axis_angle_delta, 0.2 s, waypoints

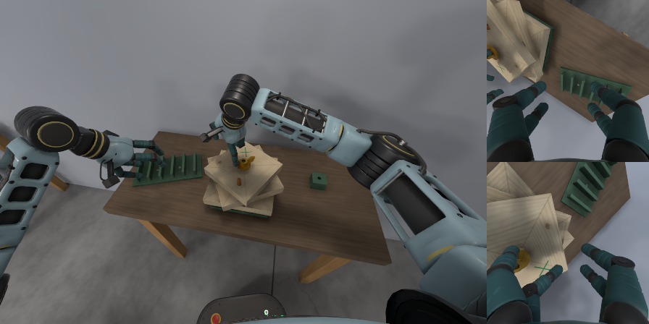R 555 -1 200, 40 17 -90, 76 49 43, 86, tips 18 -76 126, 19 27 131, -19 27 131, -19 -16 131. L 487 219 199, 32 -37 -87, -9 91 -41, 61, tips 19 39 131, 19 -39 131, -19 -39 131, -19 39 131. Base. Head -6 50. Camera 130 -8 602, 64 -7 -77, -11 -99 0

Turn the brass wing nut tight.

right position: 3.7 -0.6 0.0; rotation: 0.53 -0.82 -0.22 0.4; gripper: 8.5; thumb: 0.1 0.1 0.1; index: 0.0 0.0 0.0; middle: 0.0 0.0 0.0; ring: 0.0 0.0 0.0
left position: 0.1 0.1 0.0; rotation: -0.76 0.50 -0.41 0.1; gripper: 6.2; thumb: 0.0 0.0 0.0; index: 0.0 -0.1 0.0; middle: 0.0 0.0 0.0; ring: 0.0 0.0 -0.1
base: 0.0 0.0 0.0
